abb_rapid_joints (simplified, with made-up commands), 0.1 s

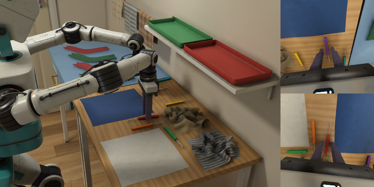R joints 109 16 -117 67 -64 79 -128, 565 -114 808, 0 0 -100, 14 99 0, 31. L joints 101 8 -106 51 -86 73 -134, 675 86 811, 31 1 -95, -5 100 0, 32. Torso joints 198. Base. Camera 96 -1138 1554, 34 80 -50, 92 -39 0
T_ROB_R: MoveAbsJ [109.3,15.7,-116.5,66.7,-64.2,79.0,-127.7], v10, fine, tool0;
T_ROB_R: g_MoveTo 31.5;
T_ROB_L: MoveAbsJ [100.6,7.8,-106.0,50.7,-85.6,72.6,-134.0], v10, fine, tool0;
T_ROB_L: g_MoveTo 31.7;
Set_torso [197.6];
Set_base [0.0,0.0,0.0];

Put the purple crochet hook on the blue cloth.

T_ROB_R: MoveAbsJ [109.1,15.7,-116.5,66.7,-64.3,78.8,-127.7], v10, fine, tool0;
T_ROB_L: MoveAbsJ [100.4,7.8,-106.1,50.7,-85.7,72.4,-133.9], v20, fine, tool0;
Set_base [-0.1,0.0,0.0];
